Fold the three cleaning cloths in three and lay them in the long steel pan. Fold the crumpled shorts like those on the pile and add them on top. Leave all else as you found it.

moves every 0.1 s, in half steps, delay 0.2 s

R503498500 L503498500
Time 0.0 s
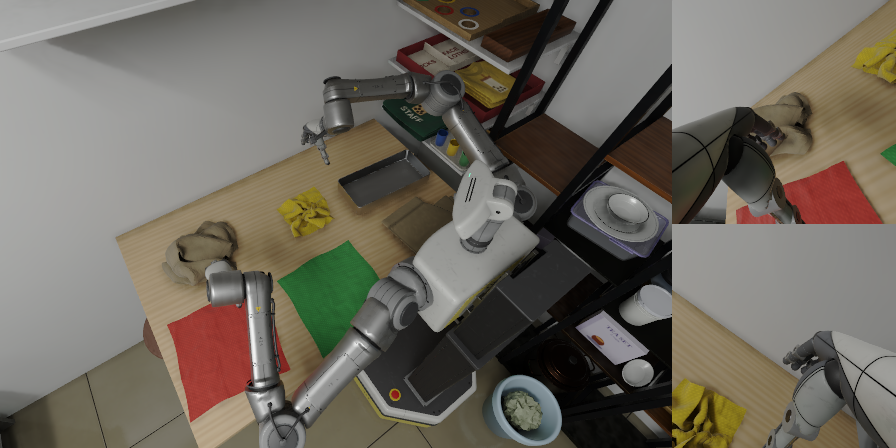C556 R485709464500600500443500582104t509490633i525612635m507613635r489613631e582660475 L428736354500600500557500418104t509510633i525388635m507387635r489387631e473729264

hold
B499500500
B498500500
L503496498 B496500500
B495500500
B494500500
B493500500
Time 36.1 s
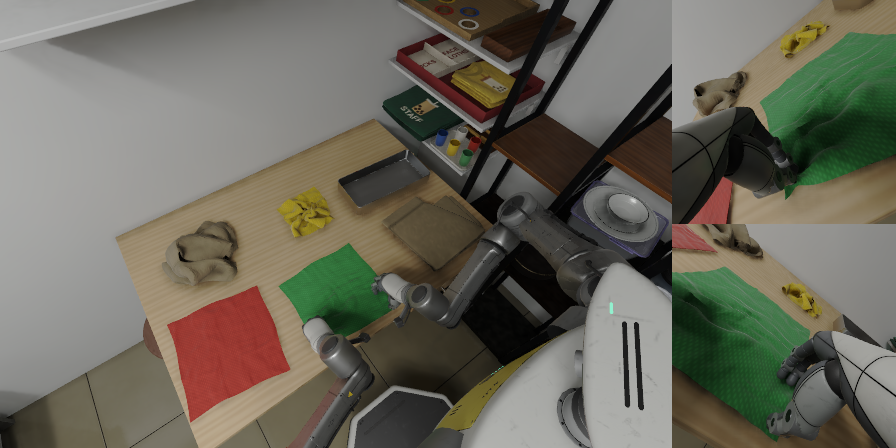C556 R542766358496600505443494582046t513520634i525582636m506582636r489583631e627686382 L492766326499600500558501419000t517458634i524450634m509445637r489448632e470718225

R499500498 Lt505464482
R499502498 Lt505464482
Lt505464481
Lt505464481
R502502499 Lt505464482
Lt505464482
Rt500500499 Lt505464482
Rt500500499 Lt505464482i494519490
Lt505464482
R500502500 Lt505464482
Lt505464482
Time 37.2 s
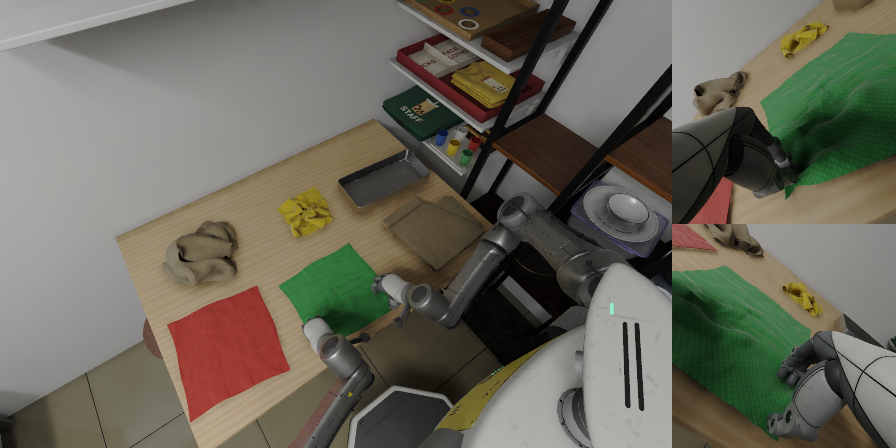C556 R542766358496600505443494582046t514520634i525582636m506582636r489583631e627686382 L492766326499600500558501419000t517458634i525450634m509445637r489448632e470718225

Lt505464482
Rt500501501 Lt505464482
Lt505464482
Lt505464482
Lt505464482
R502504499499500498500t500501500 Lt505464482
Lt505464482
R500502500499500498500t500501500 Lt505464482
R500502500499500498500 Lt505464482
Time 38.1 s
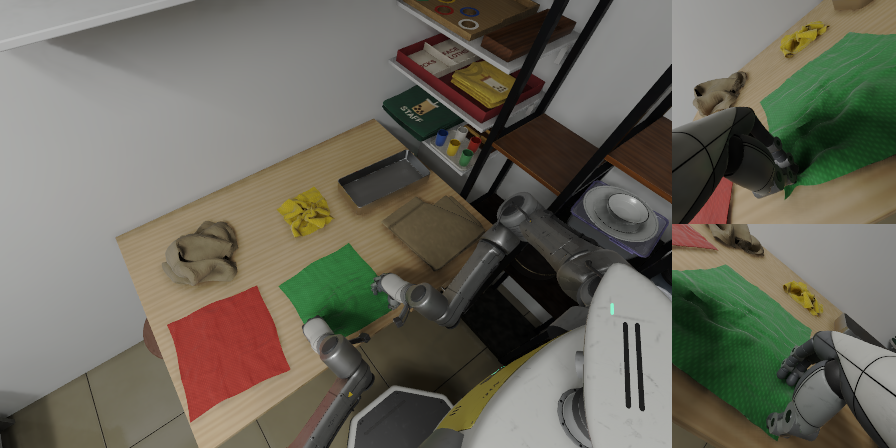C556 R542766358497600504443495582046t514520634i525582636m506582636r489583631e627686382 L492766326499600500558501419000t517458634i525450634m509445637r489448632e470718225

Lt505464482
Lt505464482
Lt505464482
Lt505464482
Lt505464482
Lt505464482
Lt505464482
Rt500502500i500499500m500499500 Lt505464482
Rt501505500i500495500m500495500r500496500 Lt505464482
R500502500r500495500 Lt505464482
Rt501505500i500495500m500495500r500495500 Lt505464482
Rt501505500i500495500m500494500r500495500 Lt505464482
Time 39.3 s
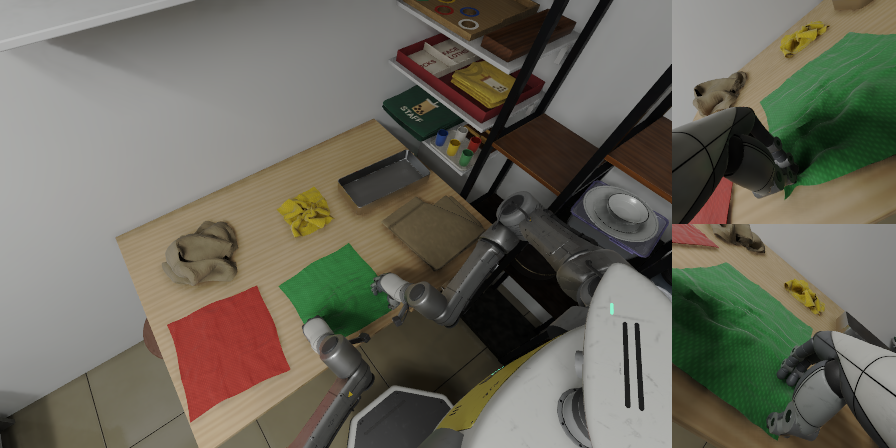C556 R542766358498600503443497582043t514521634i525580636m506580636r489582631e626686382 L492766326499600500558501419000t517458634i525450634m509445637r489448632e470718225

Ri500495500r500495500 Lt505464482
Rt501505500i500494500m500494500r500495500 Lt505464482
Rt501505500i500494500m500494500r500495500 Lt505464482
Rt501505500i500494500m500494500r500495500 Lt505464482
Rt501506500i500494500m500494500r500495500 Lt505464482
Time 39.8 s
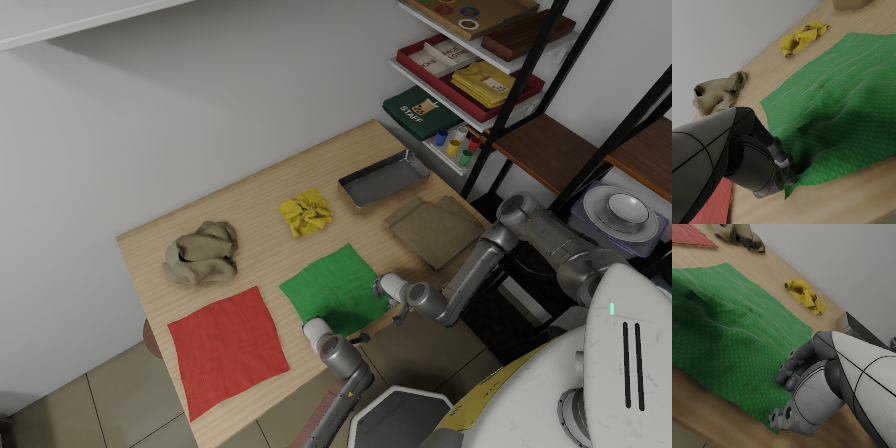C556 R542766358498600503443497582030t514525634i525572636m506571636r489573631e626686382 L492766326499600500558501419000t517458634i525450634m509445637r489448632e470718225

Rt501506500i500494500m500494500r500495500 Lt505464482
Rt501506500i500494500m500494500r500495500 Lt505464482
Rt501506500i500494500m500494500r500495500 Lt505464482
R500504500t501506500i500494500m500494500r500495500 Lt505464482
Rt501506500i500494500m500494500r500495500 Lt505464482
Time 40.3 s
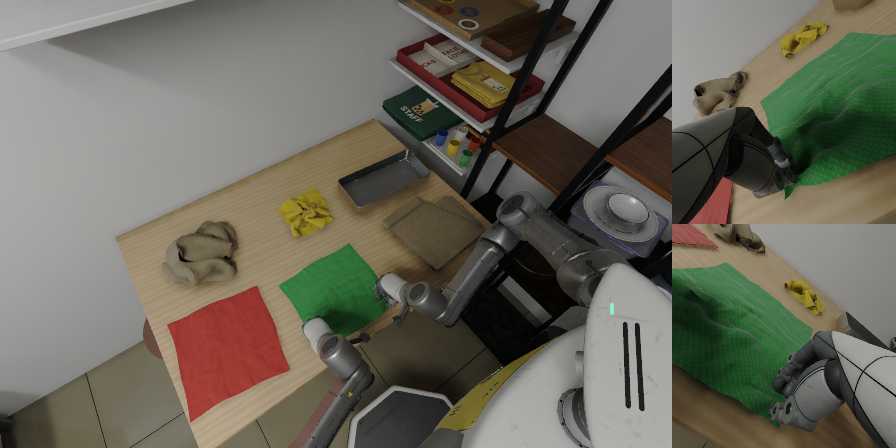C556 R542766358498600503443497582014t516532635i525562636m506562636r489565631e626686382 L492766326499600500558501419000t517458634i525450634m509445637r489448632e470718225

Rt501506499i500493499m500494499r500495500 Lt505464482
R502502499t501507499i500493498m500494499r500495500 Lt505464482
Rt501512497i498493498m500496498r500494500 Lt505464482
R502504499t503525491i496487495m500493496r500494500 Lt505464482
Rt505537483i494481491m499489493 Lt505464482
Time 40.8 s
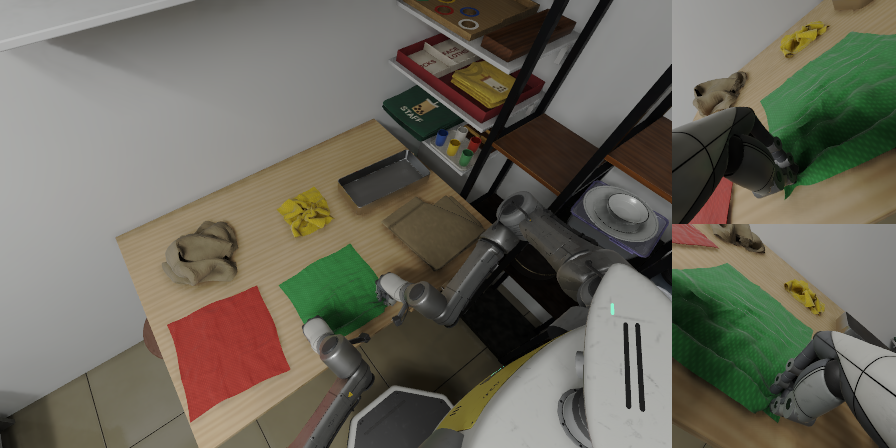C556 R542766358498600503443497582001t516537635i526554636m506554636r489558631e626686382 L492766326499600500558501419000t517458634i525450634m509445637r489448632e470718225

Rt505538481i494479490m499488493 Lt505464482
R502504499t505538481m499487493 Lt505464482
R502504499t505538481 Lt505464482
R500504500t505538481m497487493 Lt505464482
Rt505538481i493481490 Lt505464482
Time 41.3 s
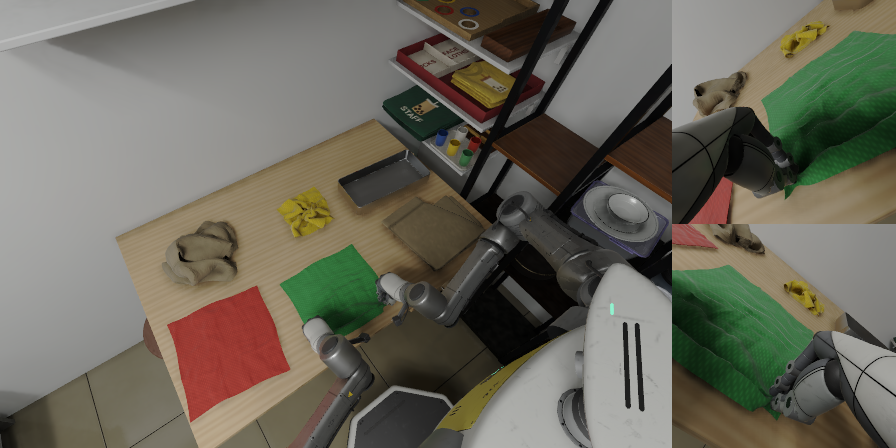C556 R542766358498600503443496582000t517540634i526552635m509554636r489552631e626686382 L492766326499600500558501419000t517458634i525450634m509445637r489448632e470718225

R501504502t505538481m497486493 Lt505464482
R501504502t505538481 Lt505464482
R501502502t505538481 Lt505464482
R501504502t505537481 Lt505464482
R501504502t505537481 Lt505464482
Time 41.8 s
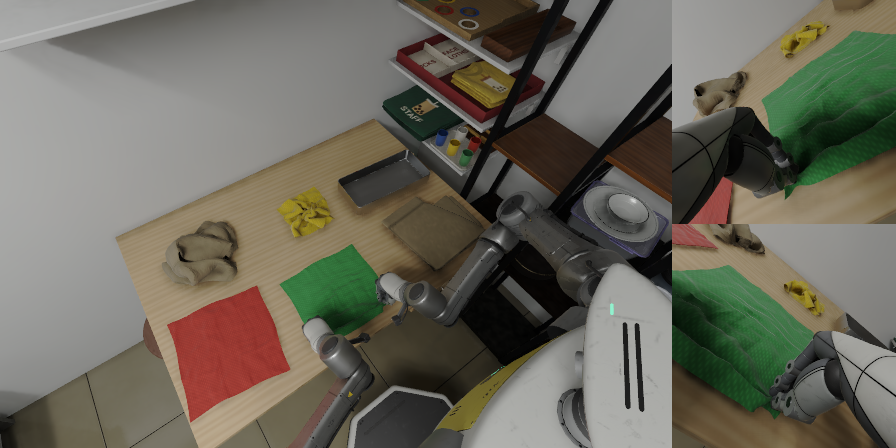C556 R542766359498600503443496582000t517541634i526551635m506554636r489552631e626686382 L492766326499600500558501419000t517458634i525450634m509445637r489448632e470718225

Rt505537482 Lt505464482
R500504503t505537482 Lt505464482
Rt505537482 Lt505464482
Rt505537481 Lt505464482
R501502502t505537481 Lt505464482
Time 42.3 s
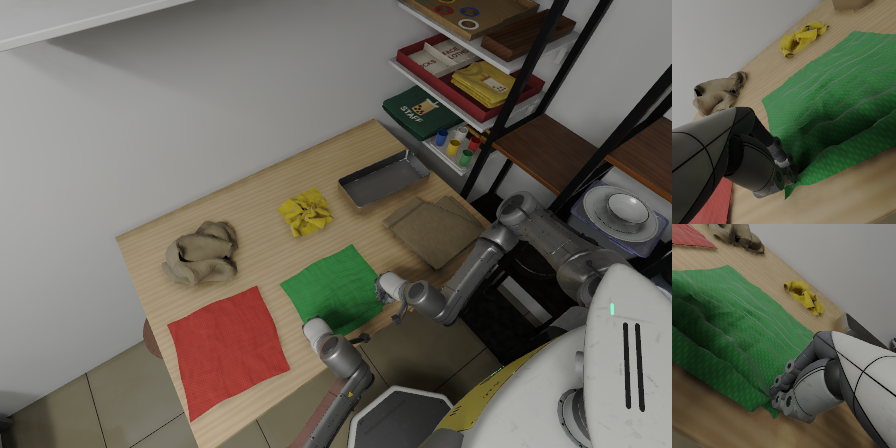C556 R541766359498600503443496582000t517541634i526551635m506554636r489552631e626686382 L492766326499600500558501419000t517457634i525450634m509445637r489448632e470718225

R500504503t505537481 Lt505464482
Rt505537482 Lt505464482
Rt505537481 Lt505464482
Rt505537481 Lt505464482
Rt505537481 Lt505464482
Rt505537481 Lt505464482
Rt505537481 Lt505464482
Rt505537481 Lt505464482
Rt505537481 Lt505464482
Rt505537481 Lt505464482
Rt505537481 Lt505464482
Rt505537481 Lt505464482
Rt505537481 Lt505464482
Rt505537481 Lt505464482
Rt505537481 Lt505464482
Rt505537481 Lt505464482
Rt505537481 Lt505464482
R500500500t505537481 L500500497t505464482
R501494502497500500500t505537481 L500494497t505464482
R501488502t505537482 L499488498t505464482
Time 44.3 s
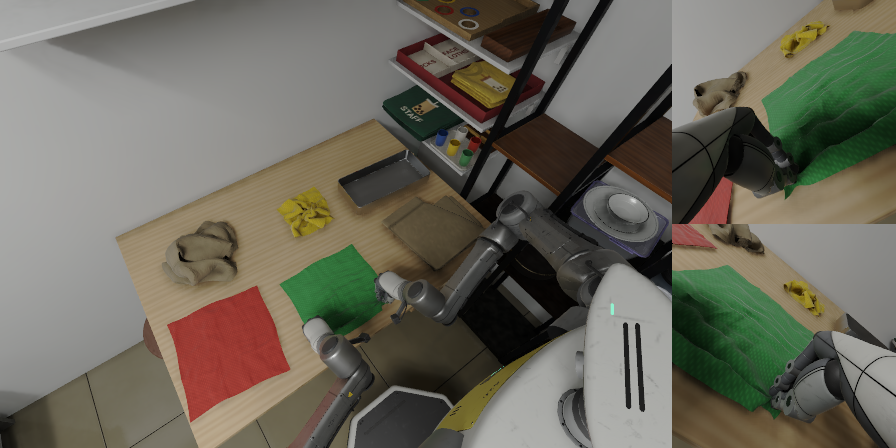C556 R541766360498600503443497582000t517541634i526551635m506554636r489552631e626685382 L492766326499600500558501419000t517457634i525450634m509445637r489448632e470718225

R501480502496500498500t505536482 L499482498t505465482
R500476500t503529484 L500476500t504467482i493519490m497510494
R498474501499498498500t503528484m500495497 L498474501t504467482
R498474504t503528484 L497474502499502498500t504467483
R498476507t503528484m500496498 L495476504t504468483
